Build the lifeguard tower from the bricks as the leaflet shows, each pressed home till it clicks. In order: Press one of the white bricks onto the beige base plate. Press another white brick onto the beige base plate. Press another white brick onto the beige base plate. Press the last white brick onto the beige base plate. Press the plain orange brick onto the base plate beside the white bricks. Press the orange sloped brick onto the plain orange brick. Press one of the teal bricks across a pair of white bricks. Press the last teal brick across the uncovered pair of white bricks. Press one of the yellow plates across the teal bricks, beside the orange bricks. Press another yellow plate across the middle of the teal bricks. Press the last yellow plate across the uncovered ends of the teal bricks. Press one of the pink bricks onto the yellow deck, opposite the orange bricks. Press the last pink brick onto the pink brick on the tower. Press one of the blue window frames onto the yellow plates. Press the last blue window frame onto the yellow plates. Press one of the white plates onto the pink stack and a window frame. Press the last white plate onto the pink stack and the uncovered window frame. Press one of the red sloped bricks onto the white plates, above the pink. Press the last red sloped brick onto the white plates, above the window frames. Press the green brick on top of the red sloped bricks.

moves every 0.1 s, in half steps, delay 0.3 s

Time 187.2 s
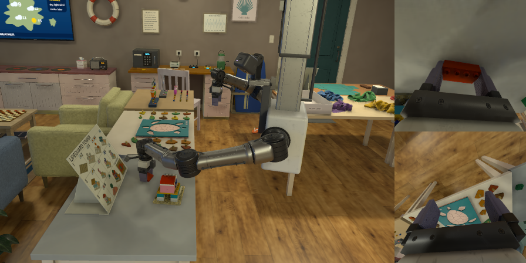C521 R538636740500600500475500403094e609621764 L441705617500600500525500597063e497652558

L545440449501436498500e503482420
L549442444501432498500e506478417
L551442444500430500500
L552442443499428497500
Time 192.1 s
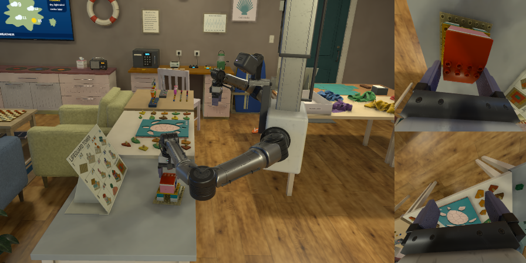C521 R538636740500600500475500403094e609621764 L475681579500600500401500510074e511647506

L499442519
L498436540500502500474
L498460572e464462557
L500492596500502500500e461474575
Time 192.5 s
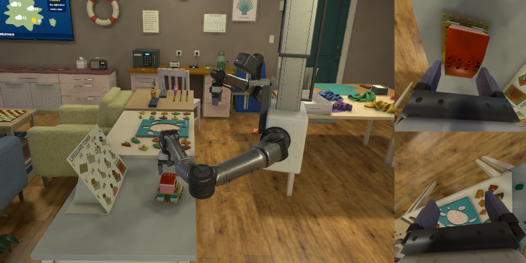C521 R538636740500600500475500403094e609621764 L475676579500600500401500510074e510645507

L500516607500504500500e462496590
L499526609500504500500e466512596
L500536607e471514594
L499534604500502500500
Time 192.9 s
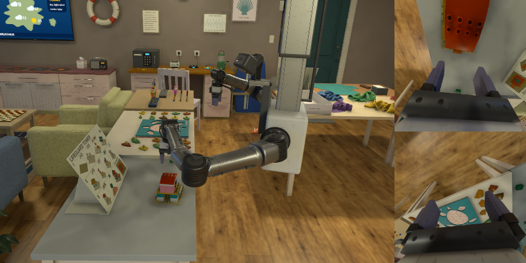C521 R538635739500600500475500403094e609621764 L474669595500600500401500512057e504639518

L499536604500504500500
L499538604
L501540605502504501500
L500540603
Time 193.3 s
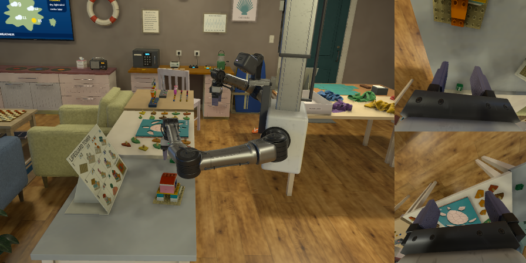C521 R538636739500600500475500403094e609621764 L474676617501600500401501514048e497642537

L500540603501504503500
L500540603
L500540601500504500500
L499538594
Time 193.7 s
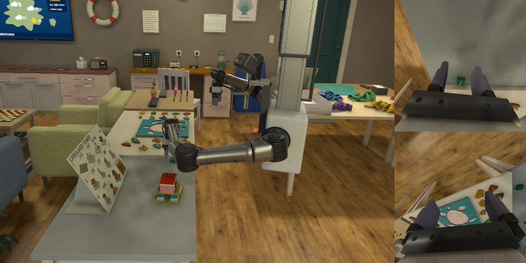C521 R538636740500600500475500403094e609621764 L473684638501600500401501516048e495646558

L499534581
L499530566501502503500
L498524544e517498545
L499520525
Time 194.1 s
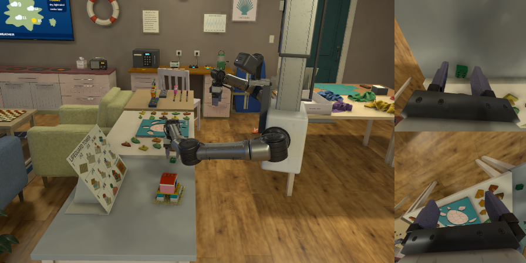C521 R538636740500600500475500403094e609621764 L473693659501600500402501518048e499649579

L496510509
hold
L500500500
hold
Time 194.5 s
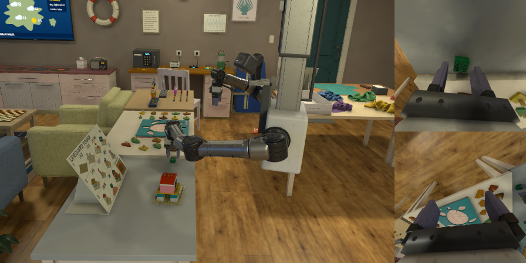C521 R538636740500600500475500403094e609621764 L473697667500600500402500519048e502649591

L500502500
L500510500
L499520502
L499524502
L500524500501500498490
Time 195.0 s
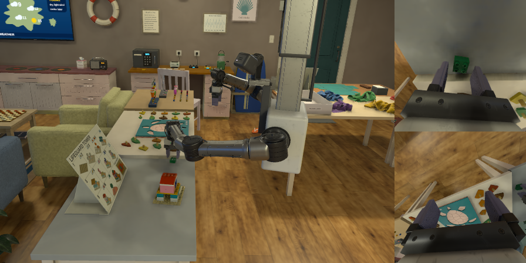C521 R538636740500600500475500403094e609621764 L473698667500600500402500519048e502649591

L501520498
L498514499
L500508500
hold
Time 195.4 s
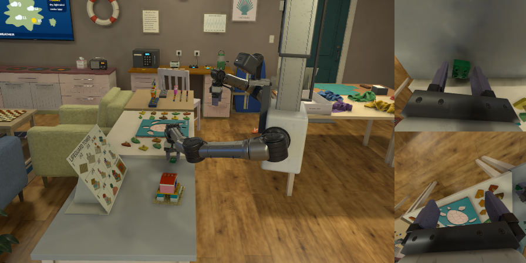C521 R538636740500600500475500403094e609621764 L473702667501600500402500519048e503652592

L500500500
L498500499500500500462
hold
hold
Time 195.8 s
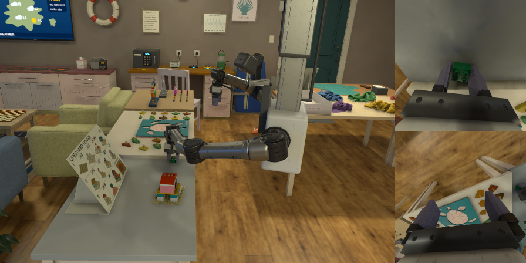C521 R538636740500600500475500403094e609621764 L473704667501600500402500519038e504653592

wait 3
L501486492500506500500
L501472479500512500500
L499462451500524500500
L499460423500534500500
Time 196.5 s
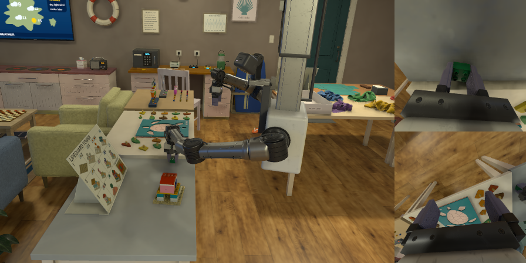C521 R538636740500600500475500403094e609621764 L472704667501600500402500519031e504653592

L498458403500542500500
L498458397498546499500
L501458396498548499500e481472392
L501456396500548500500
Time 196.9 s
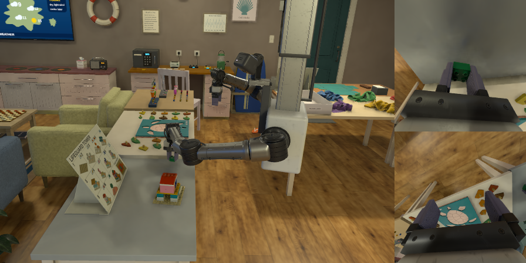C521 R538636740500600500475500403094e609621764 L473697658500600501406500534031e499651581

L499458395500546500500
L499458395498546499500
L501458396498548499500
L501458396498548499500
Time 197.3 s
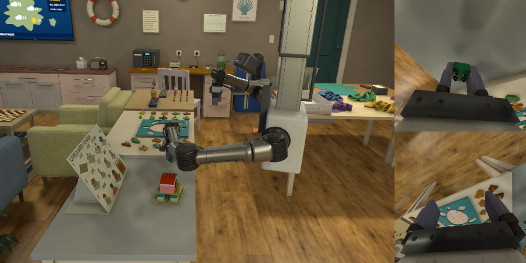C521 R538636740500600500475500403094e609621764 L473688637500600500423499563031e496646558

L500460393501546498500
L500460393501546498500
L500462393500548500500
L499466395498548499500e535476408
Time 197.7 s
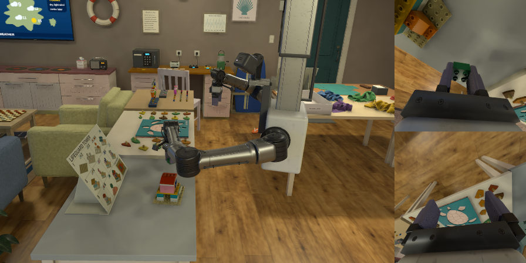C521 R538636740500600500475500403094e609621764 L473680616500600500448500585031e497642538

L500470397498544499500e536476415
L499476401500542500500
L500492415500538500500
L500502434500530500500
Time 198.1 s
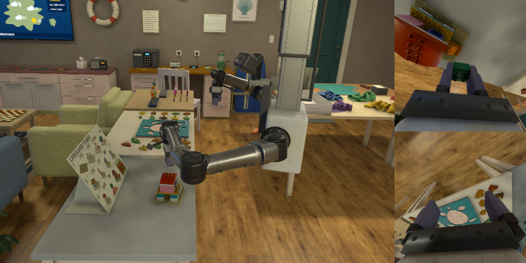C521 R538636740500600500475500403094e609620764 L474672594500600500479500598031e503638518

L502518462498520499500
L499522485500512500500
L501518498
L500512500
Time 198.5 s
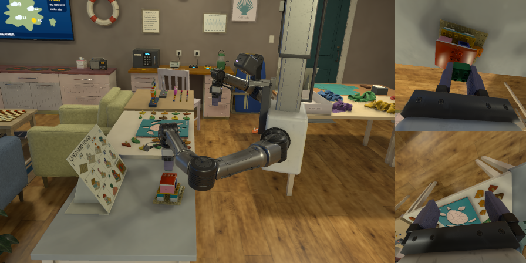C521 R538636739500600500475500403094e609621764 L474669576500600500505500600031e511636504

hold
hold
hold
hold
